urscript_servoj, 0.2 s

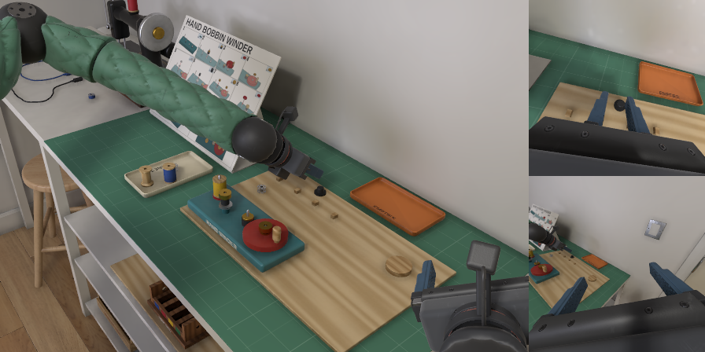R joints 13 56 20 138 -114 60 -10, 627 -397 300, 89 42 -17, 45 -79 43, 110. L joints 108 35 -118 105 -136 53 88, 921 104 72, 77 -7 -63, -9 -100 0, 31. Torso joints 501. Camera 129 -547 716, 59 60 -54, 71 -70 1
servoj([0.2288, 0.9691, 0.3562, 2.4116, -1.9891, 1.0455, -0.1746]) # right
rq_move(0) # right
servoj([1.8828, 0.6175, -2.0586, 1.8299, -2.3692, 0.9311, 1.5276]) # left
rq_move(183) # left
set_torso([0.501])

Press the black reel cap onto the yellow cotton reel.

servoj([0.2293, 0.9693, 0.3571, 2.4124, -1.9882, 1.0457, -0.1742]) # right
servoj([1.8472, 0.5860, -2.0514, 1.7945, -2.3973, 0.9270, 1.5448]) # left
